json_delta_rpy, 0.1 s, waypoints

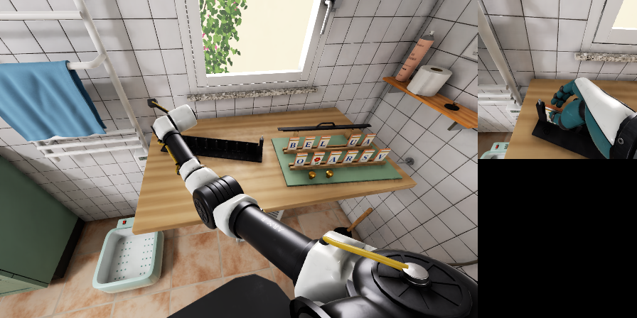R 779 -79 90, 36 43 -83, 83 -56 7, 13, tips 15 32 124, 24 60 125, 7 60 125, -10 40 62, -21 39 56. Base. Camera 91 -39 570, 62 -33 -72, -45 -89 2

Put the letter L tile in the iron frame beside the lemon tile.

{"arm": {"position": {"x": 0.0, "y": -0.1, "z": 0.0}, "rotation": {"roll": -0.1, "pitch": 0.1, "yaw": 0.0}, "thumb": {"thumb_x": 0.0, "thumb_y": -0.4, "thumb_z": 0.0}, "index": {"index_x": 0.0, "index_y": -0.5, "index_z": 0.1}, "middle": {"middle_x": 0.0, "middle_y": -0.1, "middle_z": -0.1}, "ring": {"ring_x": -0.1, "ring_y": -0.8, "ring_z": 1.9}, "little": {"little_x": 0.0, "little_y": 0.0, "little_z": 1.4}}, "base": {"forward": 0.2, "left": 0.2, "turn_left": 0.0}}
